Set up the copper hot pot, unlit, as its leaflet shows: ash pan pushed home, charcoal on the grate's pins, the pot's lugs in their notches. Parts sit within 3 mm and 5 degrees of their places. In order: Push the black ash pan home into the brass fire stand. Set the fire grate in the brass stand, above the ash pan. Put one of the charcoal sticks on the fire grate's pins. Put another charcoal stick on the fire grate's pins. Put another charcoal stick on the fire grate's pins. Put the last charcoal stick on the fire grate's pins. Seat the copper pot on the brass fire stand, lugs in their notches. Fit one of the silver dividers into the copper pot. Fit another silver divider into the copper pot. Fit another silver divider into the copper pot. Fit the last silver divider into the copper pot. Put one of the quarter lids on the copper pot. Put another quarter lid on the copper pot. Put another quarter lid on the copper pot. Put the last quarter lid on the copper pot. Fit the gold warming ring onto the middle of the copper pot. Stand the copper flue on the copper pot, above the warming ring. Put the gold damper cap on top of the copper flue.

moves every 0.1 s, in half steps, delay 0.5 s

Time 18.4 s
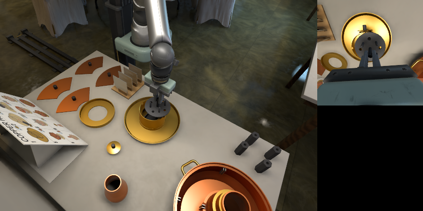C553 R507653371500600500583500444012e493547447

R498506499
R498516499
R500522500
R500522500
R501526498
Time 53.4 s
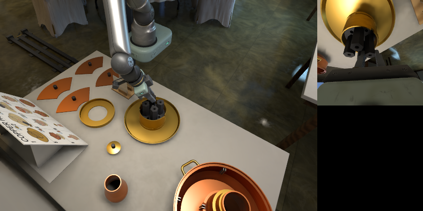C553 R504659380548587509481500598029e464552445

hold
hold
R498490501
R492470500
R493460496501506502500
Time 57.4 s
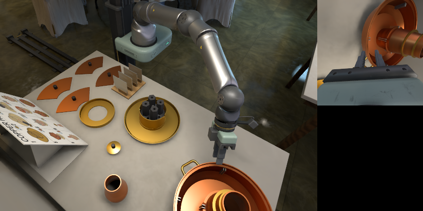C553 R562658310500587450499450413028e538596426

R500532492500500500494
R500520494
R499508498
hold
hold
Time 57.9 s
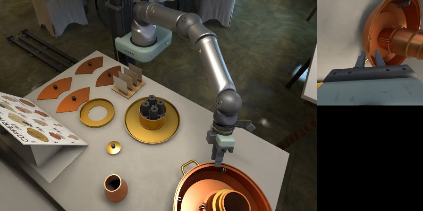C553 R562663309500587450500450413028e538598425

hold
R500500500500500500478
hold
hold
hold
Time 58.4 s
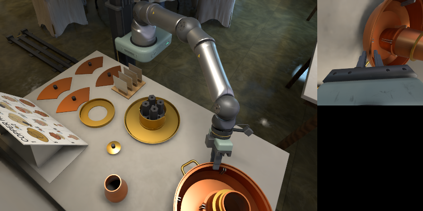C553 R561667308500587450500450413022e537602423

R501496504
R501496517
R501496538
R504498556
R506498564
R505498566
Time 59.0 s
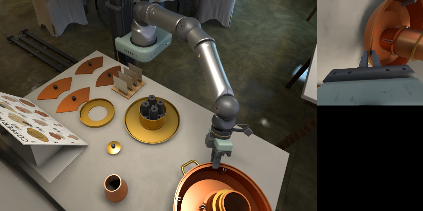C553 R561667308500587450500450413012e537602424

R505498566
R504500564502502499500
R505500554
R504500541
R504500528
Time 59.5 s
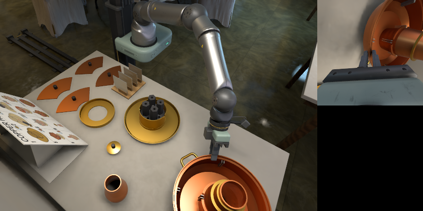C553 R561667317500586449499449414012e543590432

hold
hold
hold
R501500504502500501514
hold
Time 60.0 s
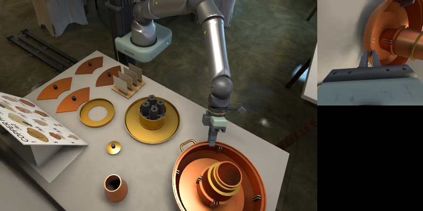C553 R562667331500586448498448414012e547580442

hold
hold
R500496500
R501478504
R501458511501500498500
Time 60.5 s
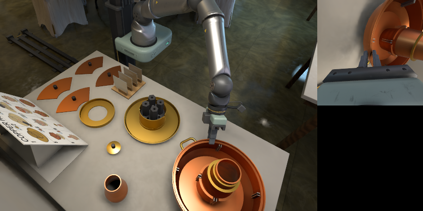C553 R562667333499586450498450414026e547579443

R502444507505498489500
R501442498513498479500
R498440480515500463500
R498436466514502446500
R493438452510504438500
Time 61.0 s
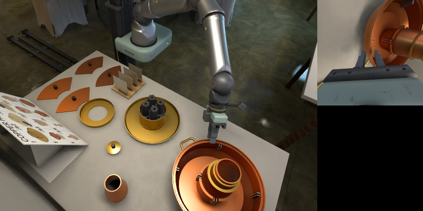C553 R563664333500586450498450414026e547578444

R495442446505506435540
R494450442502508432540
R489454438496510430540
R486462435490512428540e406528451
R483472432486516427534e411544450
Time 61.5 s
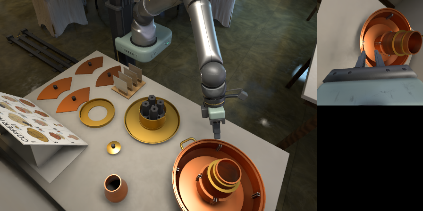C553 R562645327534585459480464409026e525567436

R481490432484520428500e416562448
R478508435483522432500
R481526452484520443500
R486538471488516455500
R492534485492512471500
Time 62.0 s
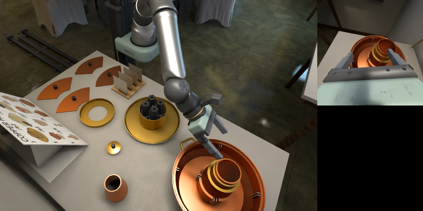C553 R560634312571551452456480413110e504571425

R495524494496506486500
R500512500500502494500
hold
R500502500500500500500
hold
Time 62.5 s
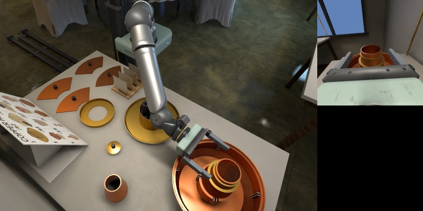C553 R555639300576504435435498424110e488590413

R502504499
R512516493500496500500
R524530484500494500500
R530540478500494500500
R532542476500496500500
R530538478500498500500
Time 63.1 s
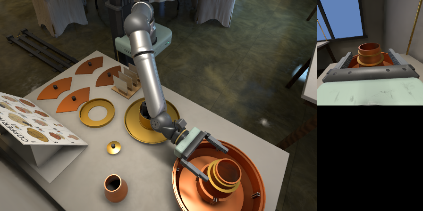C553 R555641299575500434434500425110e486594411

R524530482500498500496
R514518489
R506508495
hold
hold
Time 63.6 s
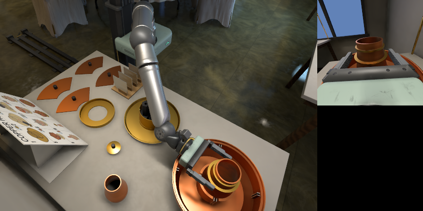C553 R561650295578500437437500422110e492607408

hold
R498500499500500500460
R500500500500500500460
R500500500500500500490
R500500500500500500490
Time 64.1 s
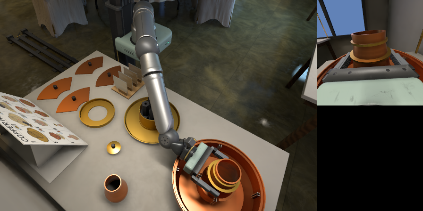C553 R565654292579500438438500421106e496615407

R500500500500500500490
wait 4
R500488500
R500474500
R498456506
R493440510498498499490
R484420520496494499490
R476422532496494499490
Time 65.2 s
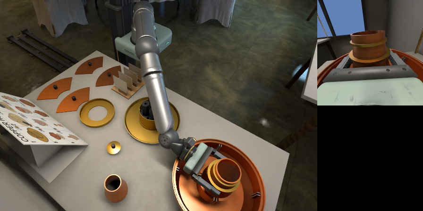C553 R565654292578500438438500422100e496615407

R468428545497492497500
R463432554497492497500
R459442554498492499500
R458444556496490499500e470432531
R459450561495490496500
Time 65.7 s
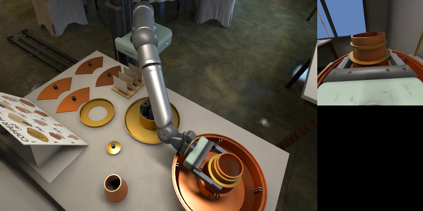C553 R563645295580501440440500420098e493605409

R457454560497492497500
R457456560496490499500
R456458562496490499500
R456462562497490497500
R456462564497490497500
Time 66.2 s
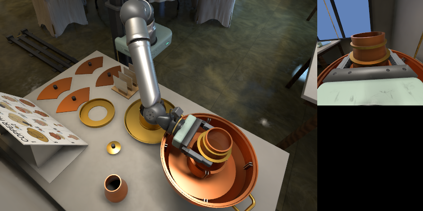C553 R553631309584502446446501416098e483583416

R454466563497490497500
R453470565497492497500
R453472565497490497500
R453472565497490497500
R453476565496490499500
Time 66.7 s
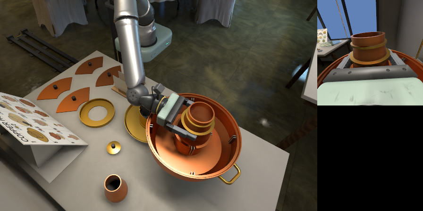C553 R540622326589502454454501411098e474568426

R453478565496492499500
R451482565497492497500
R451486567497492497500
R454492563499490498500
R460498557499492498500
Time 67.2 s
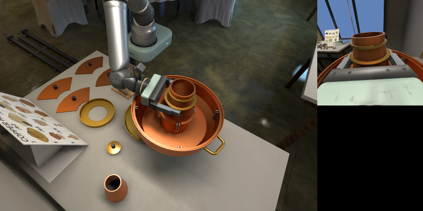C553 R527616344593501462462501407098e468558437

R468506545499494498500
R475510534499496498500
R485512521499496498500
R493510508
R499502504
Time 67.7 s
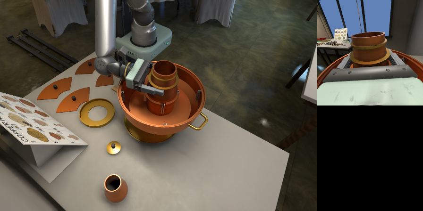C553 R513614364596501471471501404098e463551447

hold
hold
hold
R499502502499498498500
R498512501
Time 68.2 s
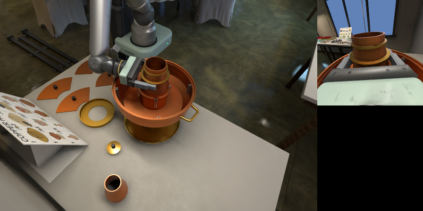C553 R509618370597501474474500403098e461552447

R498518499
R499520502501502498500
R499528502
R499534502
R500526500
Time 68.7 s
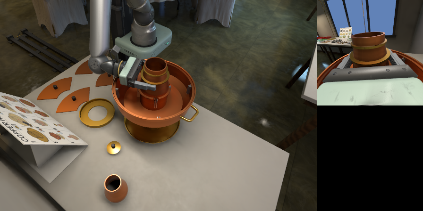C553 R508619371597500475475500403098e460552446

R501512502
R501506502
R499506502
R500506500
R500504500
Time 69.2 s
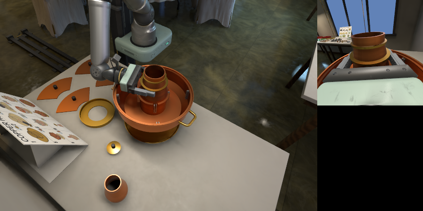C553 R508628371597500475475500403098e458557442

R501506502
R499510502
hold
R500510500501500498500
hold
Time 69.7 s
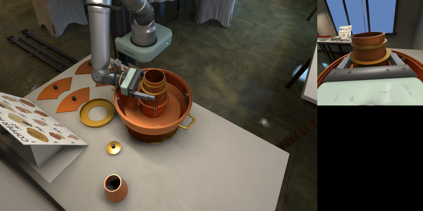C553 R508632370597500475475500403098e457560439

hold
R499508502500496500500
R499506502500494500500
R499506502500492500500
R499506502500492500500
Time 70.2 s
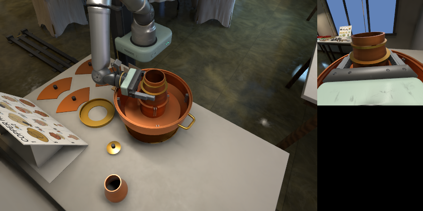C553 R508632371597499475475500403098e457560439

R502504501500494500500
R504502499502496501500
R504502499502498501500
R504502499502502501500
R502502499502506501500
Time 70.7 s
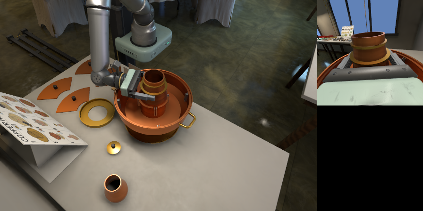C553 R508633371598499479479499402098e457561438

R503502497502508501500
R503502497502510501500
R503502497502512501500
R501502496502514501500
R501502496504514499500
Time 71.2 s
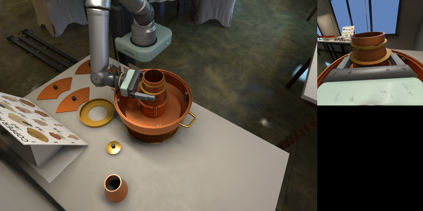C553 R508633371598499478478500402098e456561438

R501502496504510501500
R503504497504502501500
R503504497504498499500
R502506499504494501500
hold
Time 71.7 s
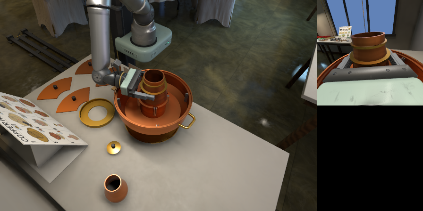C553 R508633371596498473473498404098e457560439

R504508499
R504508499502498501500
hold
hold
R505506497502500501500
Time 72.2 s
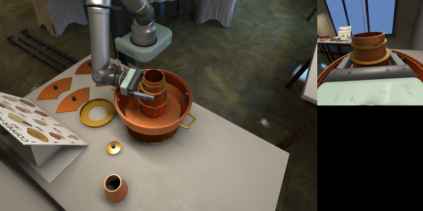C553 R508633371596499474474499404098e457560439

R505504497504504501500
R505502497504506501500
R503502497502508501500
hold
R503502497504510501500
R503502497504506501500
R503502497504502499500
R502502499504498499500
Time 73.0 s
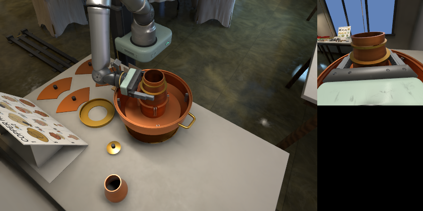C553 R508633371596498473473499404098e457560439

R502504499504494499500
R504504501502490501500
R504504501502488501500
R504504501502488501500
R504502499502492501500
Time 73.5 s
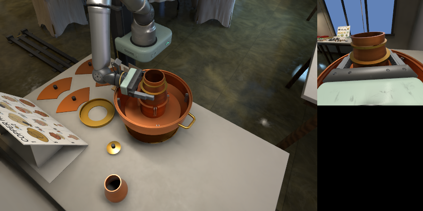C553 R508633371596499472472499404098e457560439

R502490501499500498500
R500490500499504498500
R498494499499508498500
R500494500499508498500
R500496500
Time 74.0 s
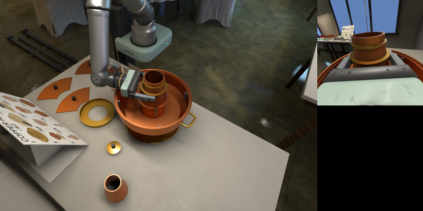C553 R508634371598500480480501402098e456562437

R500496500
hold
hold
R500500500498502499512
hold
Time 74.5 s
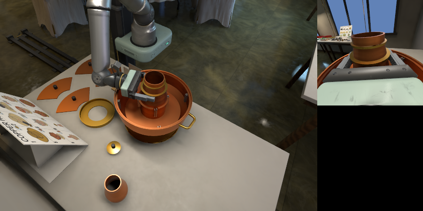C553 R508634371597500475475501403098e457561438

hold
R499504502
R493496504
R479480506
R464464510
R450452512
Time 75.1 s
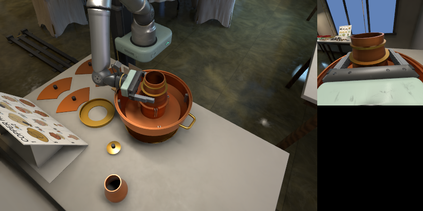C553 R508634370597500475475499403110e457561438

R446452519502500507500
R450464527505502518500
R462478545509506532500
R472488565514510544500
R483496578517512553500
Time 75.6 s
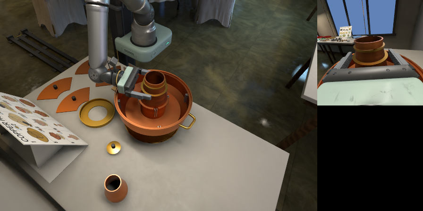C553 R504630372597499474474500403110e456558441

R492506583519512556500
R498514585521510556460
R500522584525510557460
R503530582526512558460
R504538583526512558460
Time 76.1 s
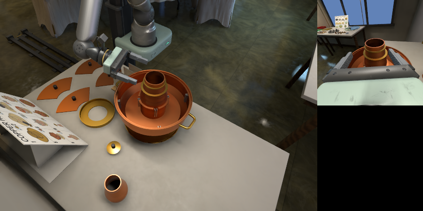C553 R492621383593523471470500405110e463543459

R504546578527512556472
R503556574528512552500
R501566565529510550500
R502578555527510548500
R500580542523508540500
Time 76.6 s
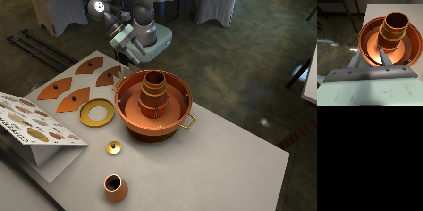C553 R491627408558577473457501410036e486530496

R498570527517506528500
R498554512511504518500
R499534504507504511500
R499516502
R499504502
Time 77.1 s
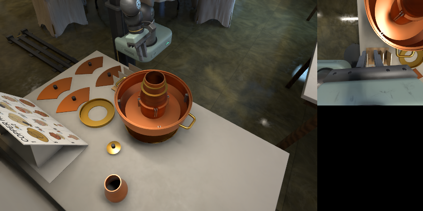C553 R491643425517598490448500414022e490530502

hold
hold
B499500500
B491500500
B478500500
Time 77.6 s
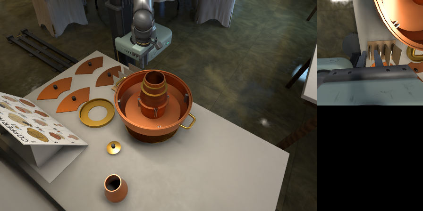C553 R491655429501600500445500416022e488530491

R498500501 B468500500
B471500500
B484500500
hold
hold
hold
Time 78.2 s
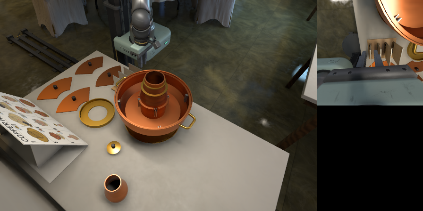C553 R488655431501600500445500417022e484530493

hold
hold
R502516501500502500500
R504534499501504502500
R502544499
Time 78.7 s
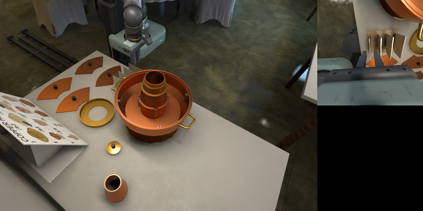C553 R481656436501600500445500417022e477530498

R502548499
R502542501
R500534500500502500493
R500520500
R500508500500500500485
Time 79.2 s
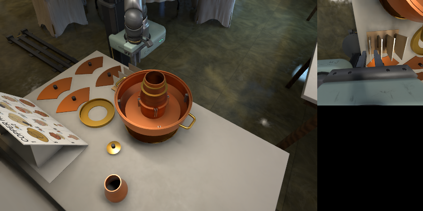C553 R482659436500600500444500417022e477531493

hold
R500496500
R500480500
R500462500
R499444502
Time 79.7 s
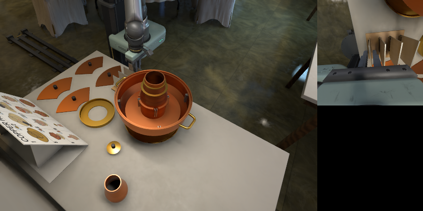C553 R482670436500600501443501418015e474533482

R500430500500496500500
R503410490500484500500
R505398483500474500500
R509396471500466500500
R513398458500462500500
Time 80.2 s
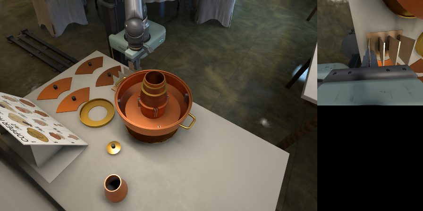C553 R482665436500600500443500418002e475532487

R516404446500458500500
R518412441500454500500
R518418434502452501500
R519424429502452501500
R520430425500450500500
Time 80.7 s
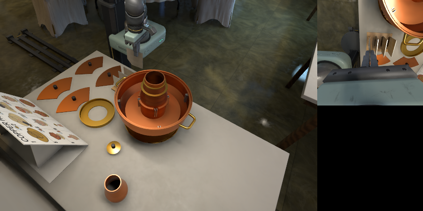C553 R483640432500600499459499409002e480530507

R523436423499448498500
R524442420499448498500
R525448418500448500500e486516421
R526454414500448500500
R525458411500448500500
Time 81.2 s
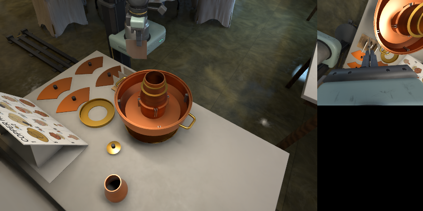C553 R488615415500600500502500400002e479530501

R529466411498446499500
R527474410498444499500
R528484408500444500500
R528494406500444500500
R530512407498444499500
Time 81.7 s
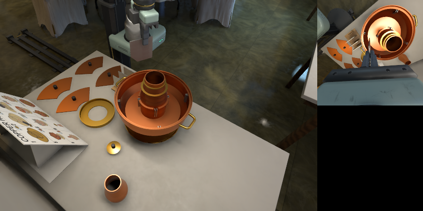C553 R494599393500600500550500413002e476534481

R528528412498444499500
R525554424500446500500
R523576438500448500500
R516594461498454499500
R508604480498460499500e478512489
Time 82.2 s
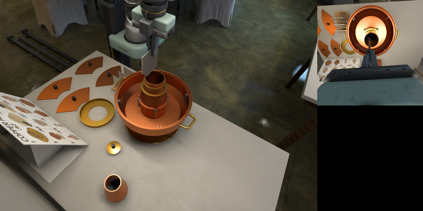C553 R502592367501600501588500452002e477548453

R503592497498470499500
R501576504500480500500
R500548508500488500500
R498526506500494500500
R499510504
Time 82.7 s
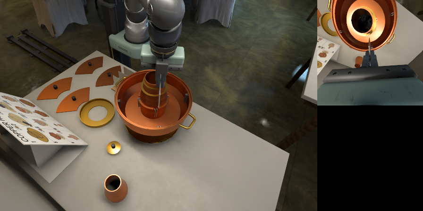C553 R508609349501600501600499500002e482566434

hold
hold
hold
R498504501498502501500
R496510505498504501500
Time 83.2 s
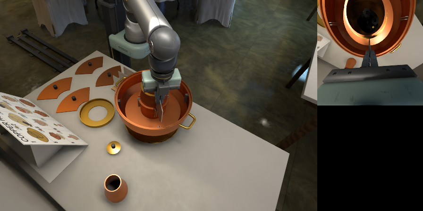C553 R508627349500600501598500518002e478566434

R497518503
R500526500500502500500
R500534500
R500540500
R500548500
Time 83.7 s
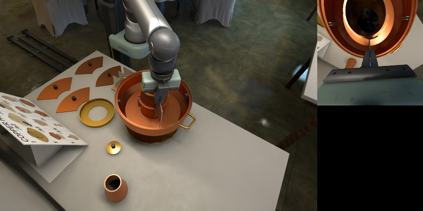C553 R508628350500600500598500517002e477565434

R500552500
R500546500
R500540500
R500530500e492510493
R502520501
